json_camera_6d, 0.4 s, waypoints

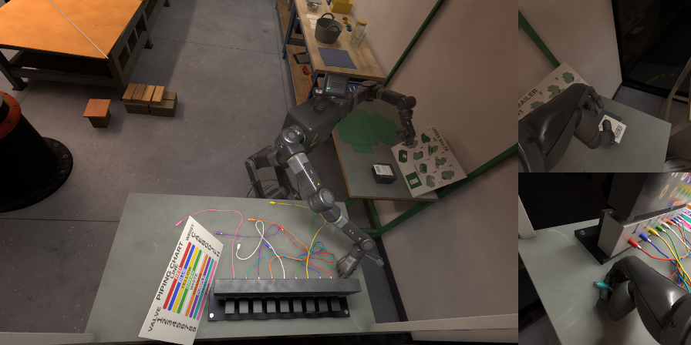R 438 533 1202, 5 79 61, -84 37 -40, 1, tips 18 34 105, 19 57 107, 6 43 71, -10 40 64, -21 39 58. L 800 -166 1360, -36 74 57, -77 -58 26, 14, tips 17 -27 106, 17 -68 108, 6 -44 74, -10 -41 66, -21 -39 60. Base. Camera 2057, 15 -56 -81
{"right": {"position": [0.438, 0.533, 1.202], "rotation": [0.544, 0.491, -0.681, -0.838, 0.368, -0.404], "gripper": 0.001, "thumb": [0.018, 0.034, 0.105], "index": [0.019, 0.057, 0.107], "middle": [0.006, 0.043, 0.071], "ring": [-0.010, 0.040, 0.064], "little": [-0.021, 0.039, 0.058]}, "left": {"position": [0.800, -0.166, 1.360], "rotation": [-0.524, 0.347, -0.778, -0.772, -0.580, 0.261], "gripper": 0.014, "thumb": [0.017, -0.027, 0.106], "index": [0.017, -0.068, 0.108], "middle": [0.006, -0.044, 0.074], "ring": [-0.010, -0.041, 0.066], "little": [-0.021, -0.039, 0.060]}, "base": [0.000, 0.000, 0.000]}

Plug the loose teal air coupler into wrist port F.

{"right": {"position": [0.441, 0.523, 1.189], "rotation": [0.553, 0.490, -0.674, -0.832, 0.371, -0.413], "gripper": 0.001, "thumb": [0.019, 0.038, 0.103], "index": [0.020, 0.052, 0.105], "middle": [0.006, 0.043, 0.067], "ring": [-0.010, 0.040, 0.059], "little": [-0.020, 0.039, 0.054]}, "left": {"position": [0.800, -0.166, 1.360], "rotation": [-0.518, 0.351, -0.780, -0.776, -0.575, 0.257], "gripper": 0.014, "thumb": [0.017, -0.026, 0.106], "index": [0.017, -0.068, 0.108], "middle": [0.006, -0.044, 0.073], "ring": [-0.010, -0.040, 0.065], "little": [-0.021, -0.039, 0.059]}, "base": [0.000, 0.000, 0.000]}
